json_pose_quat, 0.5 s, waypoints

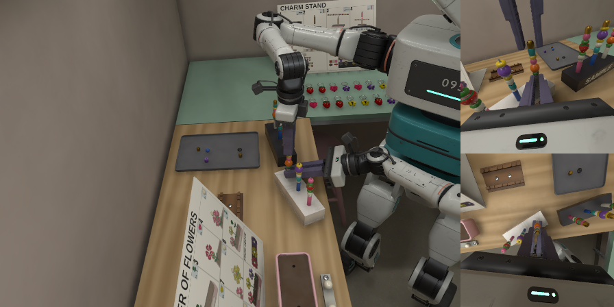R 338 -317 161, 0 0 -100, -93 -37 0, 21. L 337 -316 65, 39 -85 -35, -91 -41 0, 11. Base. Camera 1020 138 864, -53 -54 -66, -66 75 -9
{"right": {"position": [0.338, -0.317, 0.161], "rotation": [0.001, -0.827, 0.562, 0.000], "gripper": 0.021}, "left": {"position": [0.337, -0.316, 0.065], "rotation": [0.310, 0.689, -0.444, 0.481], "gripper": 0.011}, "base": [0.000, 0.000, 0.000]}

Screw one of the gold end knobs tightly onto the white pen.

{"right": {"position": [0.339, -0.318, 0.161], "rotation": [0.001, -0.999, 0.049, 0.001]}, "left": {"position": [0.337, -0.316, 0.064], "rotation": [0.309, 0.693, -0.443, 0.478], "gripper": 0.005}}
